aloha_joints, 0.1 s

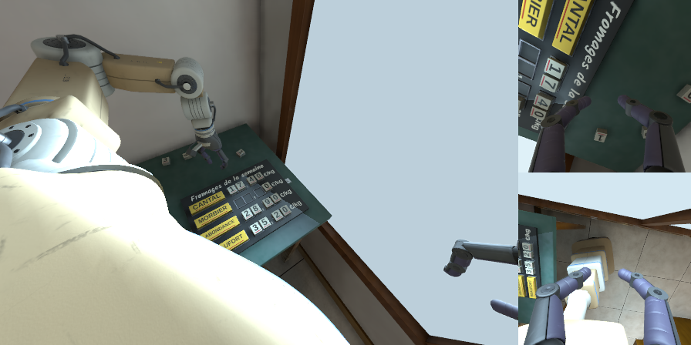R joints 139 25 -112 127 -63 35 -68, 293 -180 1134, 0 0 -100, -18 -98 0, 40, tips 0 -29 146, 0 28 147. L joints 99 75 -110 114 -77 -3 52, 293 447 938, 0 -2 -100, -23 97 -2, 40, tips 0 28 146, 0 -28 147. Torso joints 570. Base. Head 40 52. Camera 74 50 1432, 47 39 -79, 64 -77 0
[1.726, 1.304, -1.927, 1.998, -1.346, -0.046, 0.914, 0.32, 0.000, 0.028, 0.146, 0.000, -0.028, 0.147, 2.433, 0.431, -1.949, 2.208, -1.104, 0.612, -1.186, 0.32, 0.000, -0.029, 0.146, 0.000, 0.028, 0.147, 0.570, 0.000, 0.000, 0.000, 0.697, 0.912]

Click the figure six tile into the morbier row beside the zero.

[1.722, 1.408, -1.905, 1.833, -1.370, -0.030, 0.957, 0.32, 0.000, 0.029, 0.146, 0.000, -0.028, 0.147, 2.432, 0.432, -1.951, 2.207, -1.104, 0.611, -1.189, 0.32, 0.000, -0.029, 0.146, 0.000, 0.028, 0.147, 0.570, 0.000, 0.000, 0.000, 0.697, 0.912]
